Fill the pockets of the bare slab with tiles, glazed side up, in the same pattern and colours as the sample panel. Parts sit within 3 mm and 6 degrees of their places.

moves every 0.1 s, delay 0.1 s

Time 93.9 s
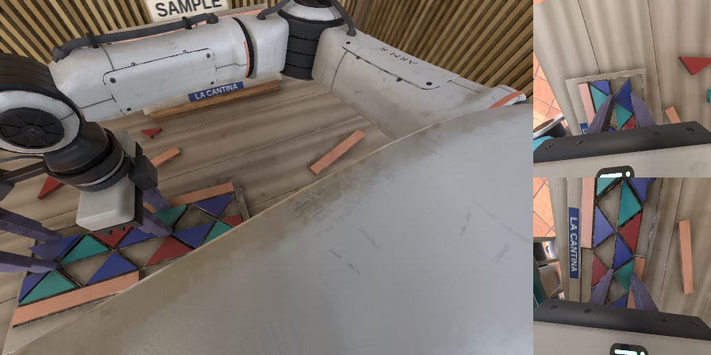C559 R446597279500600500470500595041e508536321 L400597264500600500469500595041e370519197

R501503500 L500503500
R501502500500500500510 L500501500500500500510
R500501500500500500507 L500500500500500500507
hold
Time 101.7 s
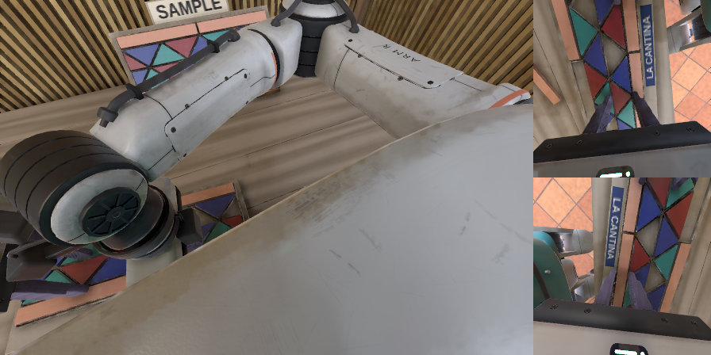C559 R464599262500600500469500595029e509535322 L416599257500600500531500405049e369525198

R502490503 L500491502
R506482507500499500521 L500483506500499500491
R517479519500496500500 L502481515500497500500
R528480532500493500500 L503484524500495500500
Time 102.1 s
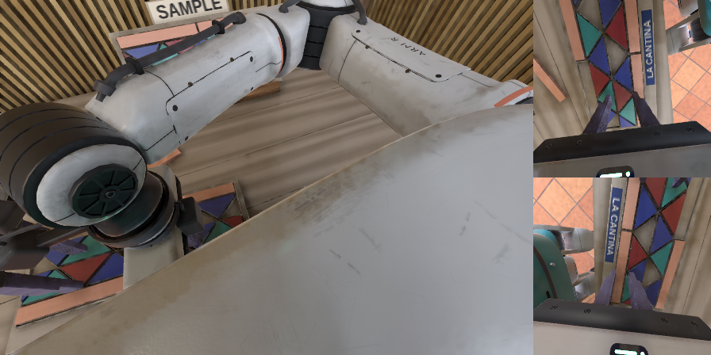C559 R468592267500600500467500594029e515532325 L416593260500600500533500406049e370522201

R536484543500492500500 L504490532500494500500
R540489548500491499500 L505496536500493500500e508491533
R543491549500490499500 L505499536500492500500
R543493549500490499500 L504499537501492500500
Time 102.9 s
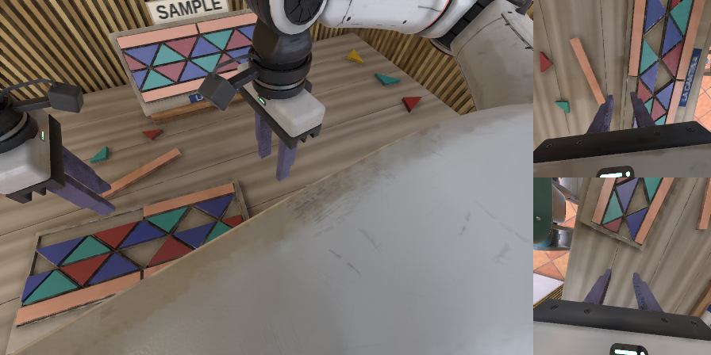C559 R501584306499600500444500583050e567533331 L420590289500600499551500414040e377519225

R542493550501490499500 L504502537501492500500
R542493550501490500500e543497478 L504504536501493500500
R542493550501491500500e536496478 L504511533501494500500
R540493547501491499500e527497481 L503517528501495500500
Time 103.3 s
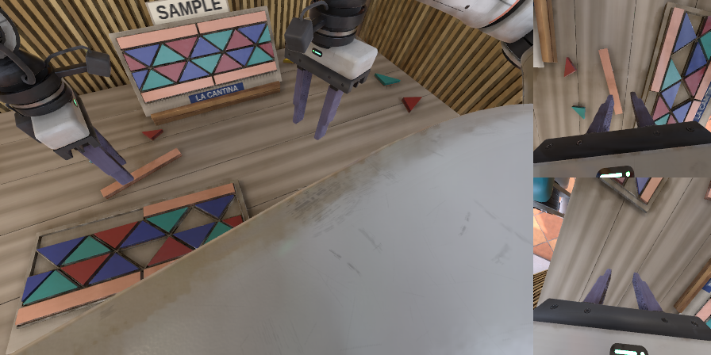C559 R520581328499600499432500574050e590533321 L421592305500600499561499421040e385520238

R531495536501493499500 L502521518501496501500
R520496524501495499500 L501522508
R509498512 L500514503
hold
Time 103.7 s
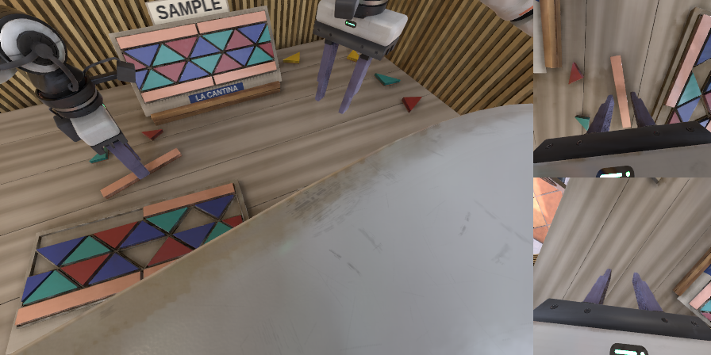C559 R532578341500600500426500567050e599532315 L422601312499600499565500424040e390524245

hold
R500500500
L499500500
L500504500
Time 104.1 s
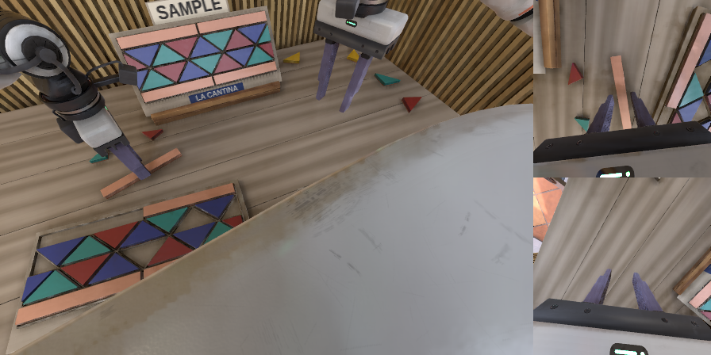C559 R532578342500600500426500567050e599532315 L422601312500600500564500424040e390525245

L500507499500499500500
L500506499
L500504500500500500461
L500502500
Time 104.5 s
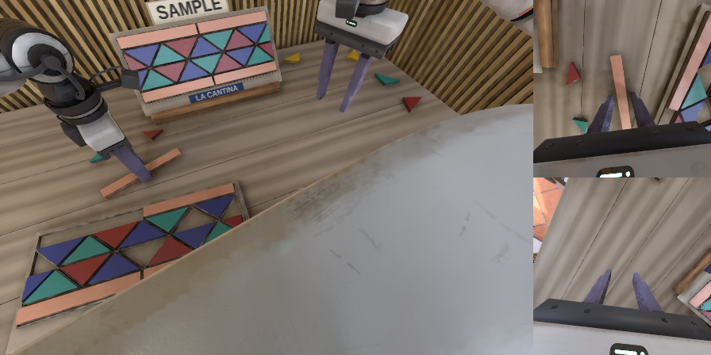C559 R532578342500600500426500567050e599532315 L422603312500600500565500424040e389526245

hold
hold
hold
hold
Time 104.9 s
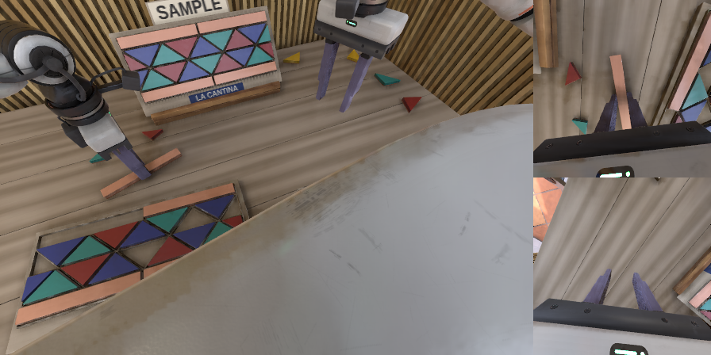C559 R532578342500600500426500567050e599532315 L422603312500600500565500424023e389526245

R501500501 L500498500
R509502504 L499486499
R520504509500500500508 L498474496500501500500
R534506516 L497471489500504500500
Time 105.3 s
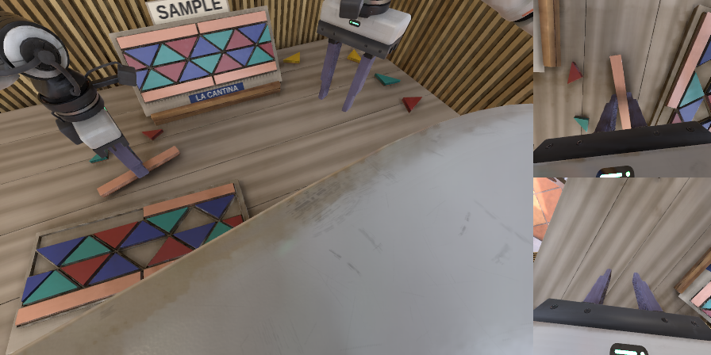C559 R535579343500600500426500567050e600532314 L422599311500600500565501424022e389525244

R545508521 L494476482499506500500
R549508523 L491485477499507500500
R549508524 L490493474499509499500
R550509524 L490497473500509499500
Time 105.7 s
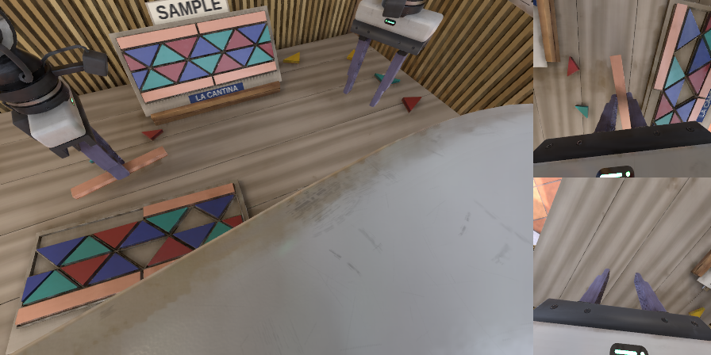C559 R556583354500600500426500567058e610532304 L418591301500600500555500417022e383520235

R550509524500501500500 L490499473500509500500e486497476
R550508524 L490500473499509500500e488497477
R550509524 L490500473499509500500
R549511524 L490501473499509500500
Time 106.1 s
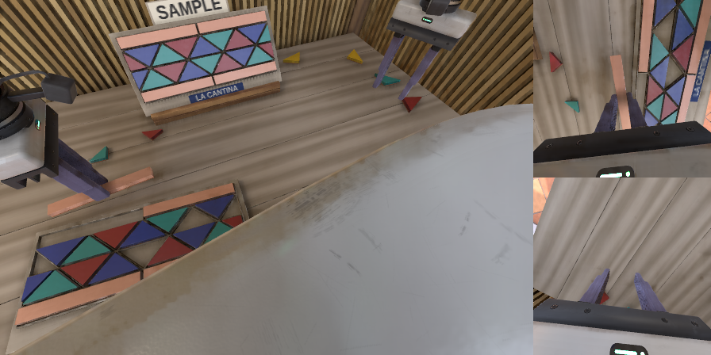C559 R576586363499600499426500567058e613532300 L414590291500600500545500411022e378519227

R548513523 L490502473499509500500
R544518521 L491505476499508500500
R537524518 L492509480500506500500
R523525513 L495512487500504500500
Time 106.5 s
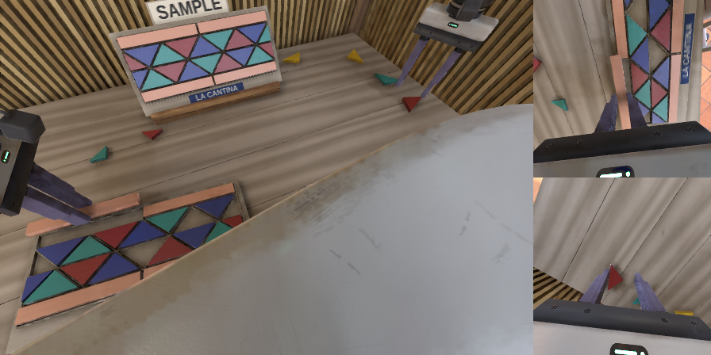C559 R598595373499600499426500567058e613532300 L410593279500600501532501405022e373522214

R510523507 L498512493499502500500
R503514502 L499507497
hold
R500500500501500500500 L500500500
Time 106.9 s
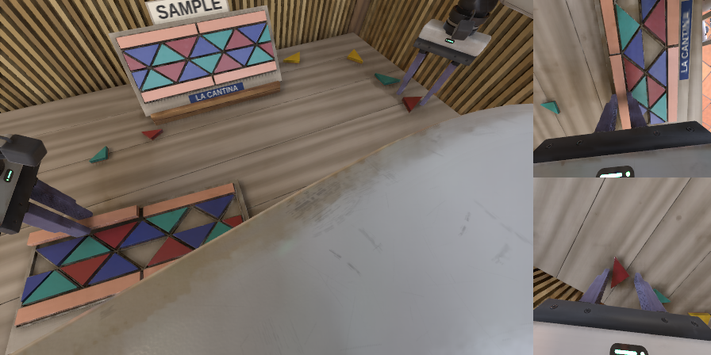C559 R601601375500600499426500567058e612533301 L409596277500600500530500405022e372523212

hold
hold
R500504500 L500503500
R501507499 L499506500
